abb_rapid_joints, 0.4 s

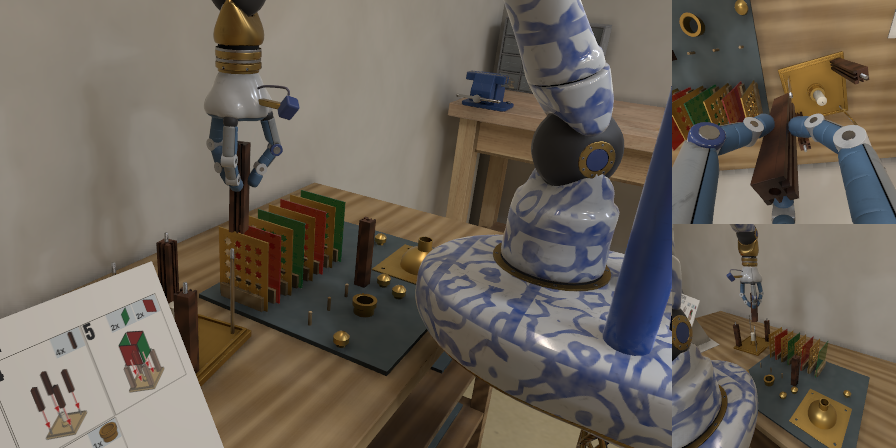R joints -39 21 -15 100 7 60 -33, 460 201 266, -1 0 -100, 59 81 -1, 18, tips 0 -19 146, 12 7 145, -17 9 146. Torso joints 579. Base. Camera -58 820 542, 46 -80 -39, -85 -52 6
MoveAbsJ [-38.6,21.3,-15.2,100.1,6.7,60.0,-32.8], vmax, fine, tool0;
g_MoveTo 18.3;
Set_thumb [0.0,-18.8,145.8];
Set_index [11.7,6.7,145.2];
Set_middle [-17.0,8.9,146.1];
Set_torso [578.9];
Set_base [0.0,0.0,0.0];

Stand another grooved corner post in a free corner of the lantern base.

MoveAbsJ [-39.2,22.9,-14.9,99.9,6.7,58.2,-32.1], vmax, fine, tool0;
g_MoveTo 3.3;
Set_thumb [-0.5,-8.3,140.9];
Set_index [6.9,4.6,143.0];
Set_middle [-6.4,-2.6,139.1];
Set_base [0.0,0.1,0.0];
